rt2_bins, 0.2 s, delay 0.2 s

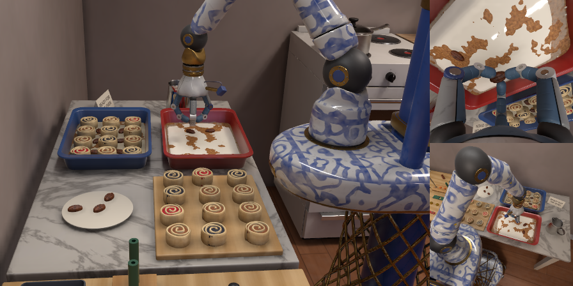R 395 -257 75, -1 1 -100, 89 45 0, 19, tips 0 -19 132, 13 8 132, -15 9 133. Base. Camera 539 1087 631, -14 -90 -41, -99 14 5

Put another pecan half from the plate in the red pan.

0 128 128 128 128 128 128 248 128 128 128 128 128 128 128 128 128 128 128 128
